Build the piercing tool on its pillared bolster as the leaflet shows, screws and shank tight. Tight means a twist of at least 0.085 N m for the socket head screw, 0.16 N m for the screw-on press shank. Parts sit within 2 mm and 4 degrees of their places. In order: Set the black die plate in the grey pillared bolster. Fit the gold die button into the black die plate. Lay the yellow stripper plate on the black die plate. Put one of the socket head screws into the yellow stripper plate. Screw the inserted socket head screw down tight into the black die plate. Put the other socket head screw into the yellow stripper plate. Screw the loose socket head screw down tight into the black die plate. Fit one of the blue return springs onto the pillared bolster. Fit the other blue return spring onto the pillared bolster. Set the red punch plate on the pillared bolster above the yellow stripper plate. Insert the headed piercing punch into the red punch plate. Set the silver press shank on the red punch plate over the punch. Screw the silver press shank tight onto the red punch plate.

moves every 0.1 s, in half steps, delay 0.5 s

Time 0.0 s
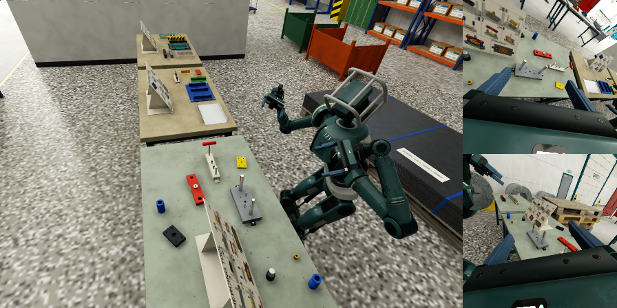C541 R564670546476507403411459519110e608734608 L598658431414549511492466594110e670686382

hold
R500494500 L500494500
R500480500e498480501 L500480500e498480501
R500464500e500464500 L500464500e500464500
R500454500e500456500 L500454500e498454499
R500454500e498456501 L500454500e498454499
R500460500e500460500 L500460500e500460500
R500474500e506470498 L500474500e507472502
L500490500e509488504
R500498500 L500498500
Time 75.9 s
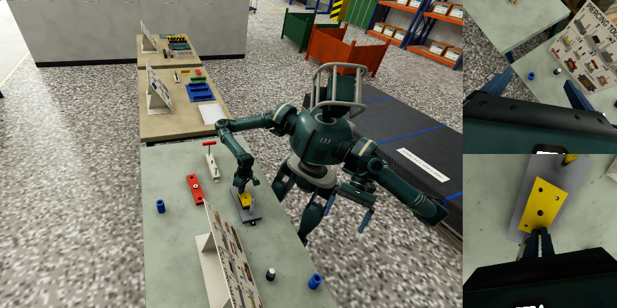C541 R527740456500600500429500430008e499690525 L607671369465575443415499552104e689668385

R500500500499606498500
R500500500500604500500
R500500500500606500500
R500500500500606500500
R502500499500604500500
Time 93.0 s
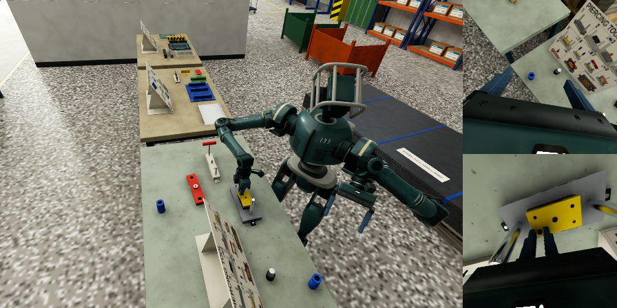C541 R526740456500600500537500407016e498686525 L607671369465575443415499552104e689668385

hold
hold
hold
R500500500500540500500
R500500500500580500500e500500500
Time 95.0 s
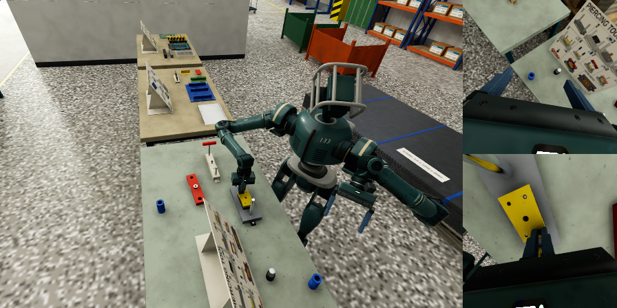C541 R526741457500600500400500491008e499691526 L607671369465575443415499552104e689668385

R500498500500560500500
R500498500500568500500
R500498500500568500500
R500498500500570500500
R500498500500570500500
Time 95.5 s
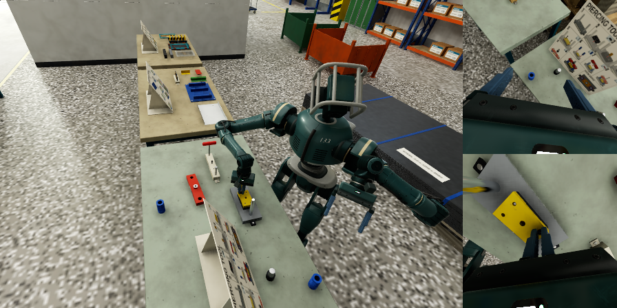C541 R526741457501600500401501517008e499691526 L607671369465575443415499552104e689668385

R500498500500570500500
R500500500500488500500
hold
hold
hold
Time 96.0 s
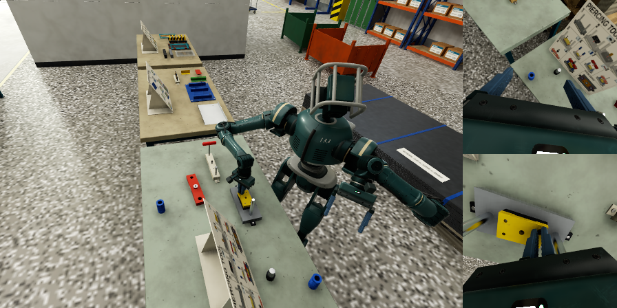C541 R527741457500600500432500574008e500694526 L607671369465575443415499552104e689668385

hold
R500500500500516500500
R500500500500530500500
R500500500500522500500
R500500500500510500500
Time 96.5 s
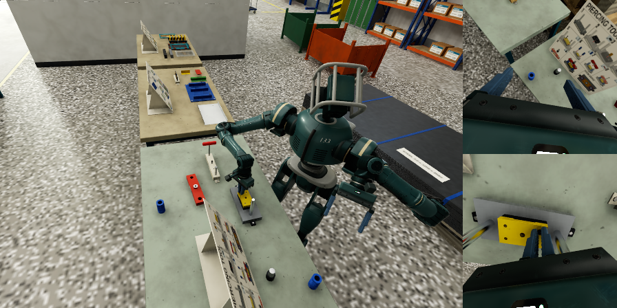C541 R526741457500600500433500575008e500694526 L607671369465575443415499552104e689668385

hold
hold
R500500500500500500512
hold
hold
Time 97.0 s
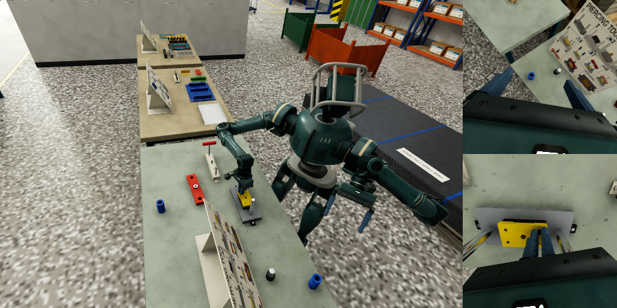C541 R526741457500600500444500583008e500694526 L607671369465575443415499552104e689668385

hold
R501496502
R496474507500496500500
R488450518500490500500
R470440542500476500500
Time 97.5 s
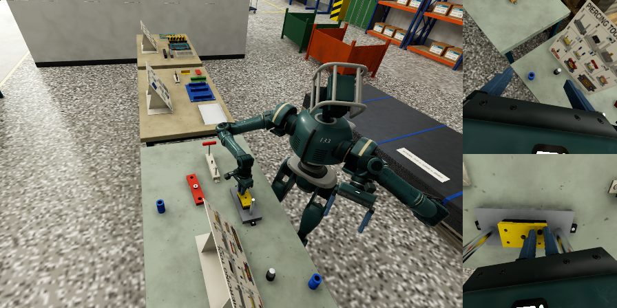C541 R526741457500600500445500584020e500694526 L607671369465575443415499552104e689668385

R456440565500460500510
R448450579502452499500
R443462585502450499500
R442474587502448499500
R440484588500446500500
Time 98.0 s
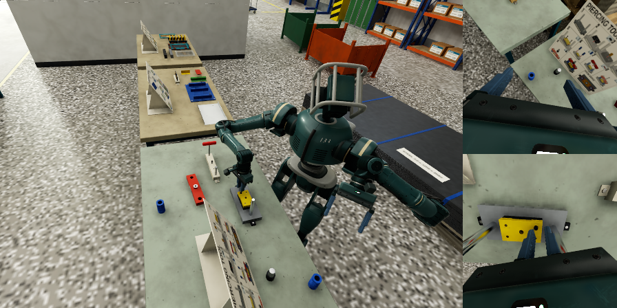C541 R523732461500600500437500578020e499690531 L607671368465575444415499552104e689668385

R440494588500446500500
R439500590502444499500
R439508590502444499500
R441518590502446499500
R443530585500448500500
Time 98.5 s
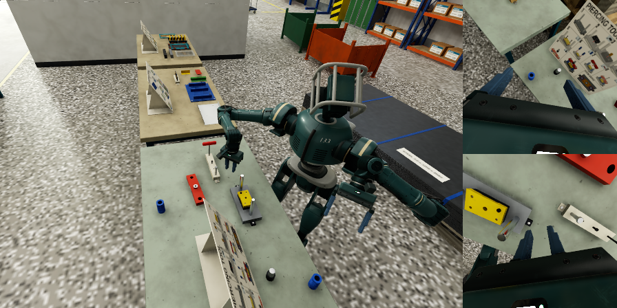C541 R508722484500600500408500540030e501681557 L607671369465575444415499552104e689668385

R445538578501452502500
R459540560501464502500
R474536539500476500500
R487520520500488500500
R497506505
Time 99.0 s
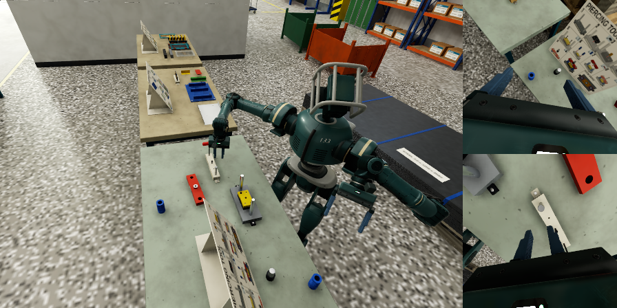C541 R491725509501600501401501490030e513672580 L607671369465575444415499552104e689668385

hold
hold
R500516500
R498532499500498500500
R497542497
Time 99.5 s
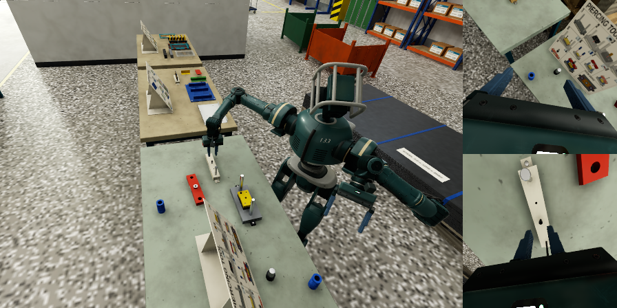C541 R485732519500600501405500470030e517669585 L607671369465575443415499552104e689668385

R497542497
R499536498
R500526500
hold
R500504500
